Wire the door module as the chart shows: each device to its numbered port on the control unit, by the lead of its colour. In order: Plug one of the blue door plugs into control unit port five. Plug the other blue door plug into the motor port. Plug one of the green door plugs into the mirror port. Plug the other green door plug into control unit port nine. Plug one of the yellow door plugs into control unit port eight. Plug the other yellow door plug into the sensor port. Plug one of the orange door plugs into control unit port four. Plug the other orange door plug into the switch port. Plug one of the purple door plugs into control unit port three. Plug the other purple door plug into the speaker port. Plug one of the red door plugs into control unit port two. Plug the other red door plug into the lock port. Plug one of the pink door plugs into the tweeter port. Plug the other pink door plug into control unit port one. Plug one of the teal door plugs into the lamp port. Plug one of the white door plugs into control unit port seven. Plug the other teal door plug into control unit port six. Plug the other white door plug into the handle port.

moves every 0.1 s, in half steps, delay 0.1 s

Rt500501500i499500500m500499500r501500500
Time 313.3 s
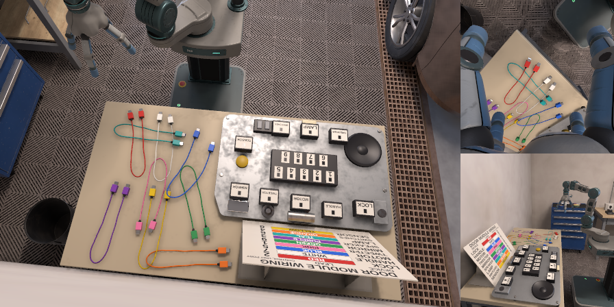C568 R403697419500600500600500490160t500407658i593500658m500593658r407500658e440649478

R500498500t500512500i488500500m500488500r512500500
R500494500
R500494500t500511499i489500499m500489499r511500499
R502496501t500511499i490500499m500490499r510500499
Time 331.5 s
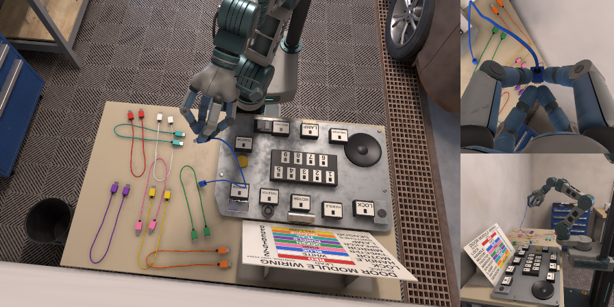C568 R487670333469570436408461502011t500479656i523500657m500509650r491500650e538652431

R593586506517456500500
R588592507518456498500
R580596507522458493500
R574598505525460488500
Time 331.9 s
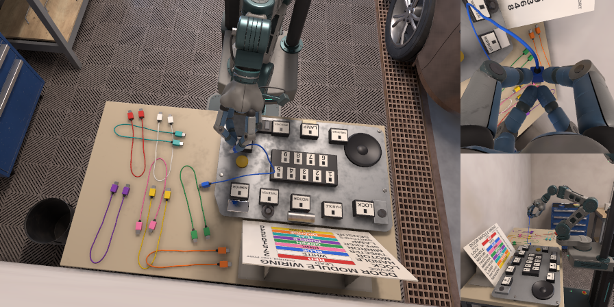C568 R507688334489578438413462469011t500479656i523500657m500509650r491500650e535657440

R564596503531464483500e447468468
R558594501535468478500e446454441
R549592500535472471500e446448419
R542592500534476465500
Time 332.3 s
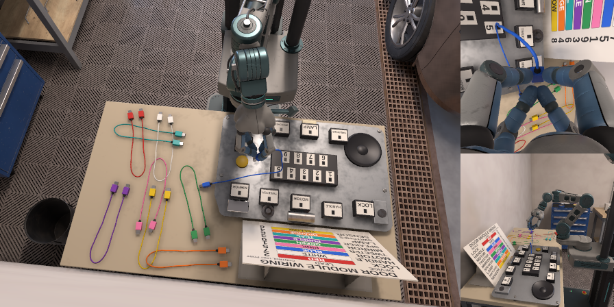C568 R521709335513589457421483441011t500479656i523500657m500509650r491500650e526652435

R537590499532480461500
R534590499531486458500
R527588499531492458500t500515493i472501483
R523584499528498459500
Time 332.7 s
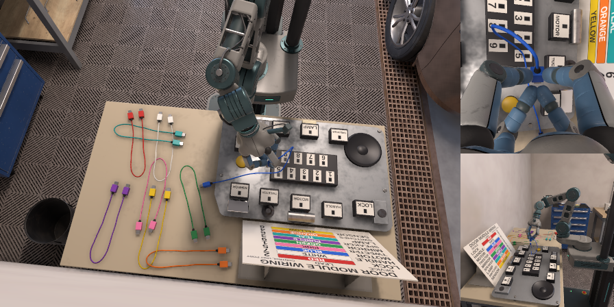C568 R530728336542589481429519432011t500479656i523500657m500509650r491500650e514643413

R516566499522502469500
R508542498514502480500
R503520499506502492500
hold
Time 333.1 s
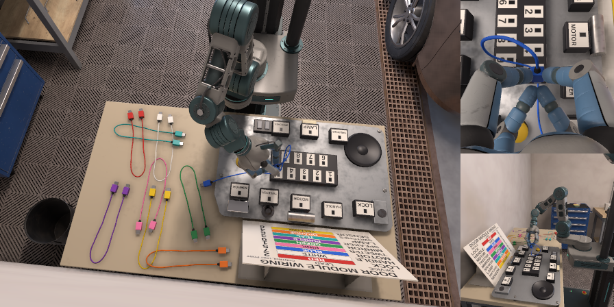C568 R534740336558581493435541436012t500479656i523500656m500509650r491500650e504642392

hold
R498500499
hold
R507500497t500513494i474501485m500491495r509500495
R518500495500502500500t500512495i476501486m500493496r507500496
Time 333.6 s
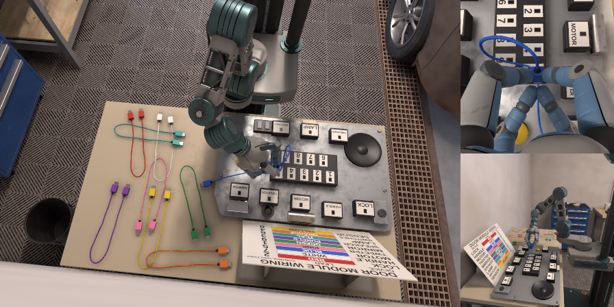C568 R534740336558581493435541436012t500479656i523500656m500509650r491500650e503643391

R527504492t500511495i477501487m500494497r506500497
R533510491500502500500t500511495i478501488m500495497r505500497
R527518492499504502500t500510495i479501488
R515522496i480501489m500496498r504500498
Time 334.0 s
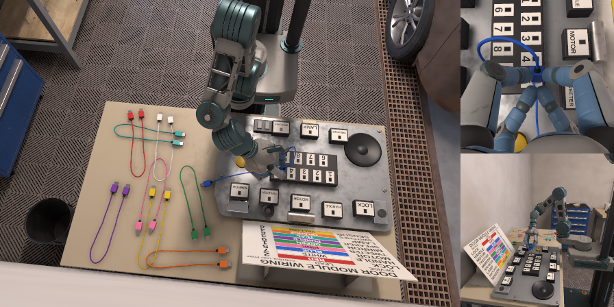C568 R540742334558581492434541438013t500478657i522500656m500510651r490500651e506643389

R504524501i480501489
R500522500t500510496i481501490
R500518500498500499500i482501490
R500514500
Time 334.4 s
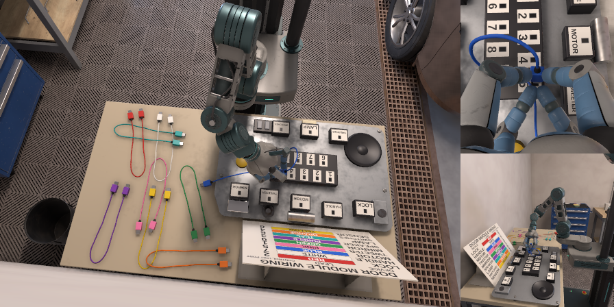C568 R541746334558581491433541438014t500477657i522500656m500510651r490500651e506643386

R500512500
R500510500
R500506500i484500492m500496498r504500498
hold
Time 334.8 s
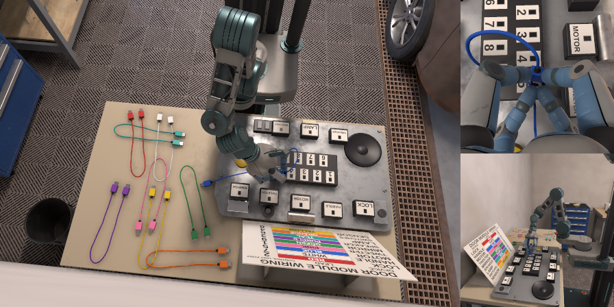C568 R541749334558581491433541438015t500476657i521500655m500511651r489500651e505644384

R498500503
R494500508
R490500510
R489500512
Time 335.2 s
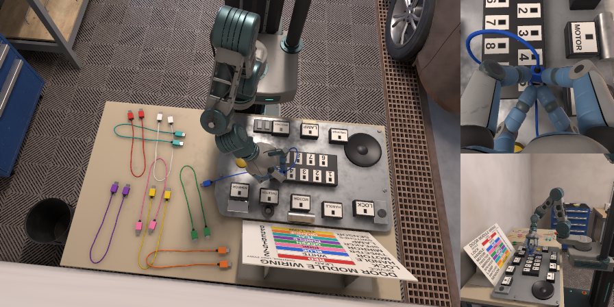C568 R540749335558581491433541437015t500476657i521500655m500511651r489500651e504644385

R490500510
R489500512
R490502510
Rt500512495i485499493
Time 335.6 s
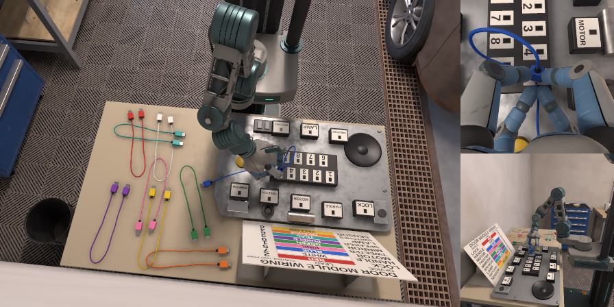C568 R538749337558581491433541437015t500477657i521500655m500511651r489500651e504643387

R504500498t500511495i488500494m500495497r505500497
R508500491
R511500488
R509500487
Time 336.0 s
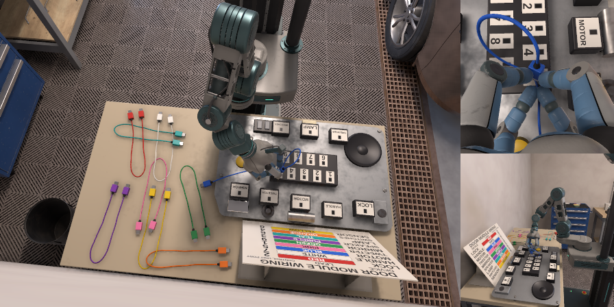C568 R539749336558581491433541438013t500479657i516500653m500510651r490500651e504644386

R506498492
hold
R501502498
R500508500
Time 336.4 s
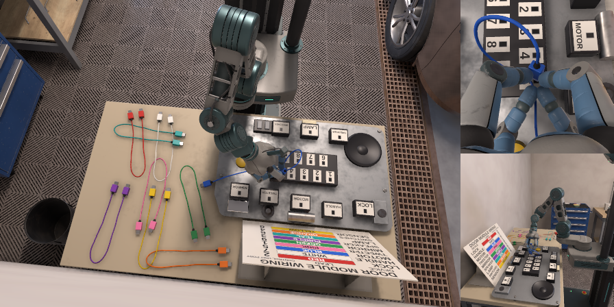C568 R540749335558581491433541438013t500479657i516500653m500510651r490500651e504644385

R500510500
R500508500
R500504500501500506500
R497500501503502514500
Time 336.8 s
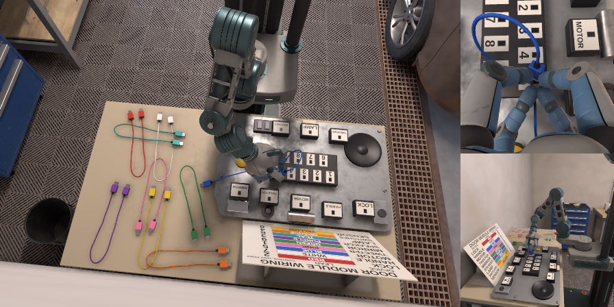C568 R540750335558581491433541437013t500479657i516500653m500510651r490500651e504644384

R498500503504502522500
R496498502505500528500
R496498502506500533500
R496498499505500535500
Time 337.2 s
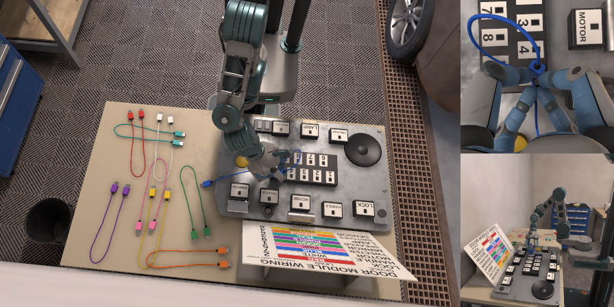C568 R539750335545589493427531439013t500479657i515500653m500510651r490500651e510643389

R496496502507500536500
R497496501507502536500
R498496499505502538500t500511495i492500497m500497499r503500499
R501496498505500538500t500512494i490500496m500495497r505500497
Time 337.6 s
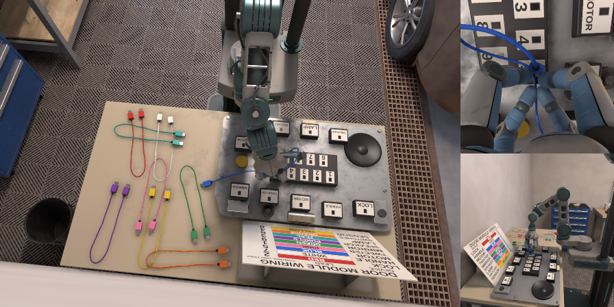C568 R538749336521598497421515440013t500478657i515500653m500510651r490500651e519642394

R501496498506500541500
R504496498506500541500t500510496i491500496m500494497r506500497
R507496500504500529500r506500497
R504498501500500510500t500495505i506500506m500507506r493500506
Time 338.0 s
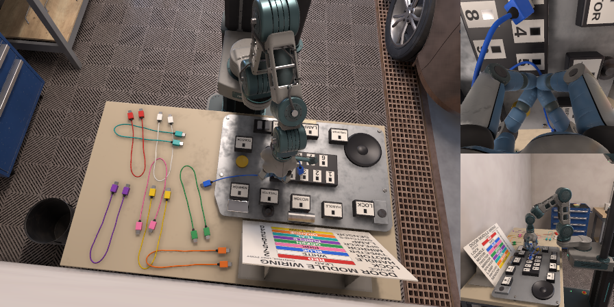C568 R538748335495600501420496440004t500488653i511500652m500511652r490500651e528642393

R497500501498500499500t500496504m500506506
Ri504500505m500504505r496500505
Rt500503499i497500499m500497499r502500499
Rt500499500i499500500m500501500r499500500
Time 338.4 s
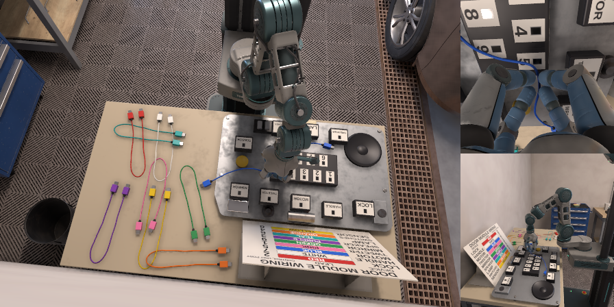C568 R537748336494600501420495441013t500484657i516500658m500516657r484500657e529642393

Rt500500501i501500500m500500501r500500501
Ri502500501m500501501
R500492500496500499500t500487501i515500501m500513501r487500501
R499476502489500498500t500485500i515500500m500515500r485500500
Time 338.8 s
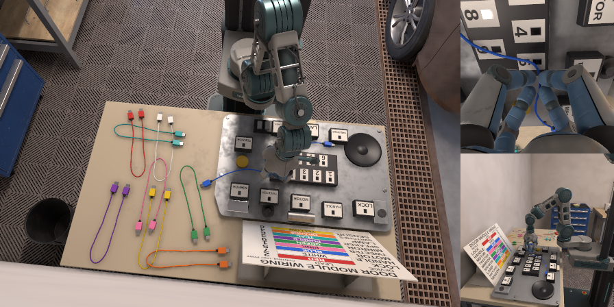C568 R538748335494600500420495441013t500484658i516500657m500516658r484500658e529642393

R480460501483502496500
R443450497478504497500
R408456492480500501500t500499500m500502500
R384474488491490506500
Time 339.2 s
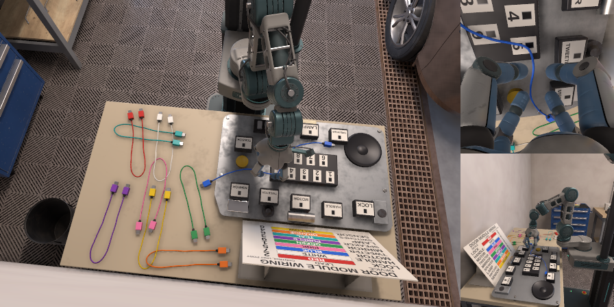C568 R530739335495599487419489443042t500469658i530500657m500530658r470500657e525642404

R375490484496480512500
R370500483497472518500
R370508488500466522500
R371522486503458524500
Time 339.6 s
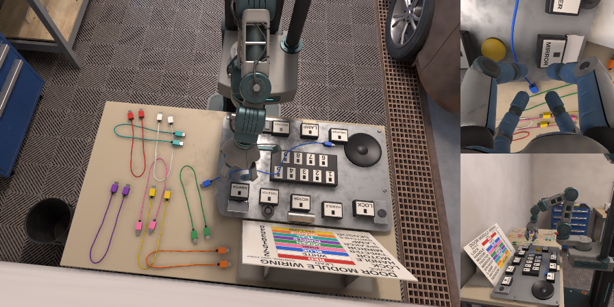C568 R503737332489598482431480431042t500469658i530500657m500530658r469500657e517642408

R387540485508458520500
R413556489513462514500
R446558494512472508500
R476546496508484503500
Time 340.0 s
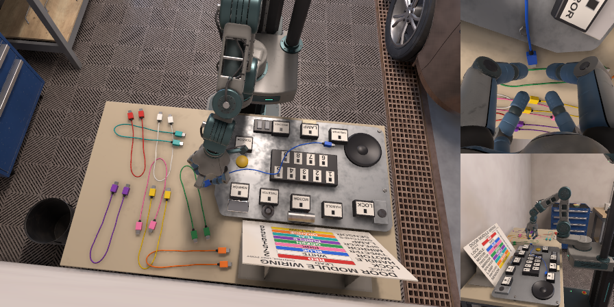C568 R481746330482597485456479413042t500469658i530500657m500530658r469500657e508642398

R494528498504494501500
R500512500503498499500
R502504501
hold
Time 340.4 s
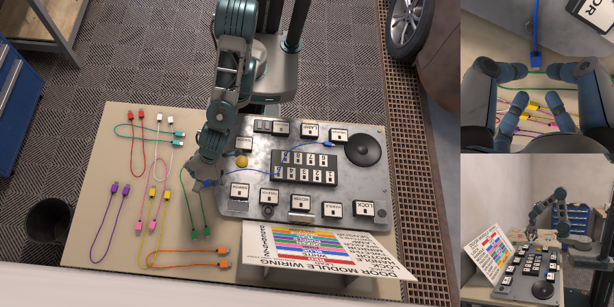C568 R480752330483598488460482410042t500469658i530500657m500530658r469500657e505642391

hold
R497510498496500502500
R492522497494502505500
R494530498493502507500
R500532500494502505500
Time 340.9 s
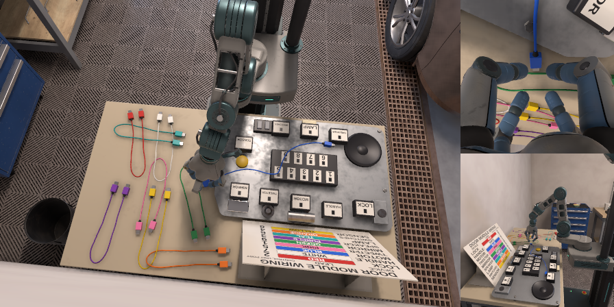C568 R479754329481597486460479411042t500469658i530500657m500530658r469500657e505643390

R503528502495500504500
R505524503
R503516502
R503512502t500506500i495500500m500494500r506500500
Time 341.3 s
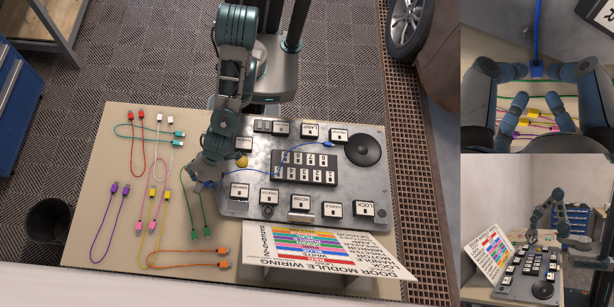C568 R479760329478596482460475412042t500469658i530500657m500530658r469500657e505643387

R504508501t500512500i489500500m500488500r512500500
R504504501t500513500i489500500m500488500r512500500
R504500501t500501500i495500500m500498500r505500500
R503500502t500506495i489500494m500492495r507500495
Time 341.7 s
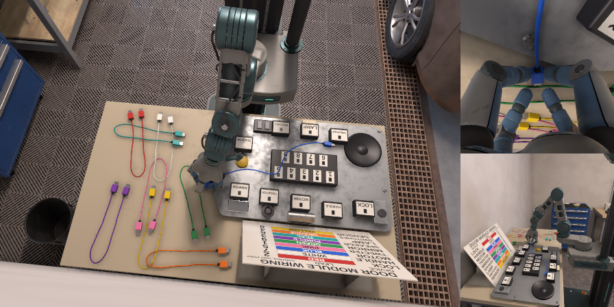C568 R480762330478596482460475412025t500477659i525500658m500521658r479500658e505644385

Rt500514491i478500487m500483489r516500489
R503502499t500519489i472500483m500476484r522500485
Ri474500484m500483488r517500489
R500500500m500488492r512500493
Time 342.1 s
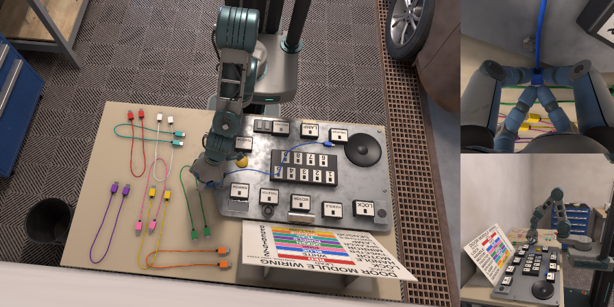C568 R480762330478596482460475412012t500478656i523500657m500509651r490500651e506644385

hold
hold
R500482500498504499500
R500458500496506499500
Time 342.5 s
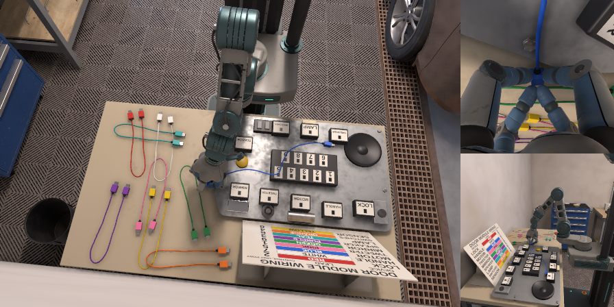C568 R480762330478596482460475412011t500479656i523500656m500509650r490500651e506644385

R497424501487510501500
R499396502482516502500
R503378502474518502500
R512372504470514501500
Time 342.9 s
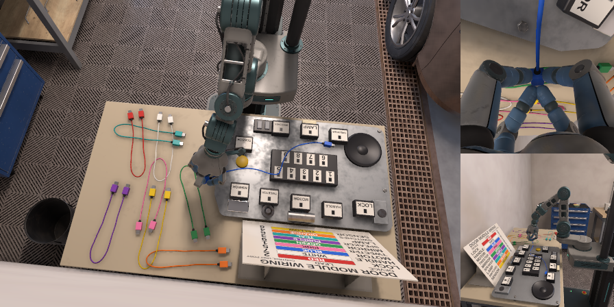C568 R480747330476594476454467417011t500479656i523500656m500509650r490500651e509642400

R532376510472496498500
R549386514476476496500
R556410514477454494500e485546609
R559432514479440495500
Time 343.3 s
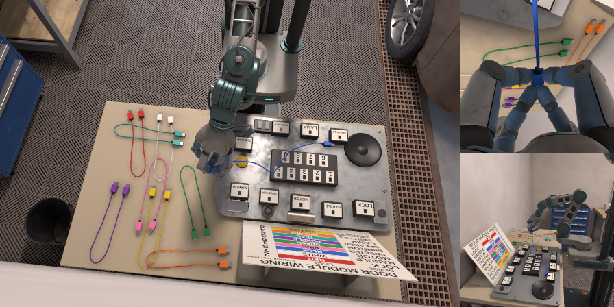C568 R488719331480587454458450424011t500479656i523500656m500509650r490500651e512650433

R574442520477438494500
R596438523477444491500
R607440525478450490500
R605446524482456487500
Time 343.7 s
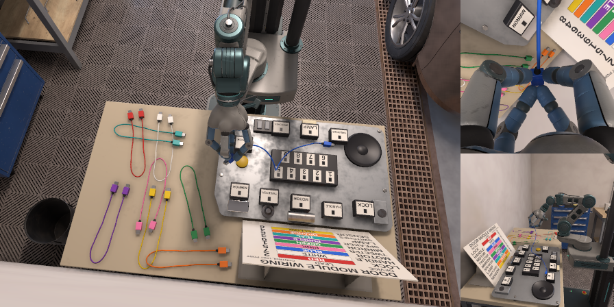C568 R503707334503579439485440422011t500479656i523500656m500509650r490500651e509657446

R606450522484462484500
R606450522484466484500
R606448522484468481500
R605442521485468480500
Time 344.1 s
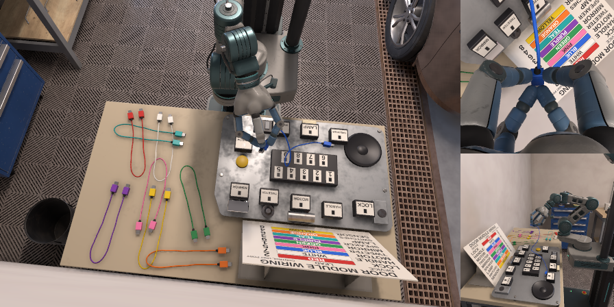C568 R528694339530568433501429429011t500479656i523500656m500509650r490500651e500663453

R597432521485472480500
R593420520488476479500
R582404518495478482500
R565390511502480487500
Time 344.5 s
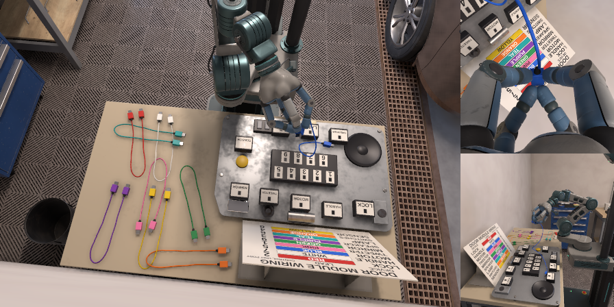C568 R549679344551556434503423437011t500479656i523500656m500509650r490500651e494661449

R544378506501486488500
R528374505497492486500
R513380502497498483500t500516492i473500484
R503390499495500482500
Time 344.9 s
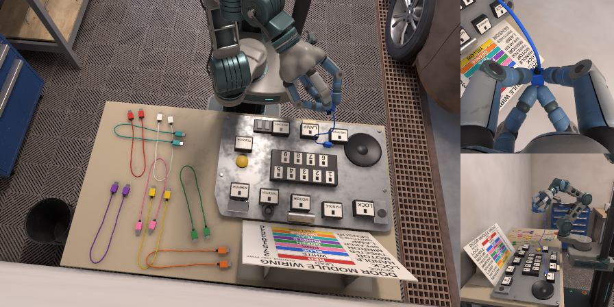C568 R557656345560552439503423437011t500479656i523500656m500509650r490500651e491653440

R497404498493502483500
R493420500493504485500
R486436500493506485500
R474448499494508488500
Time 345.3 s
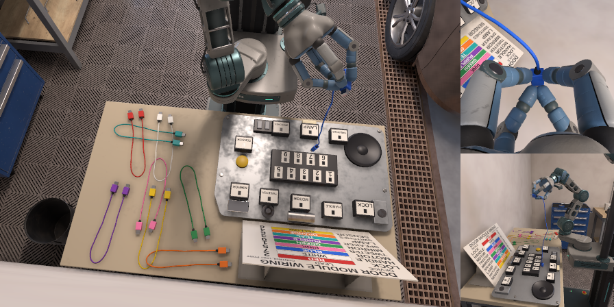C568 R557636345564543436493421439011t500479656i523500656m500509650r490500651e488648434

R461462497495512489500
R453474497494516491500
R448486498496518492500
R447494500497518493500
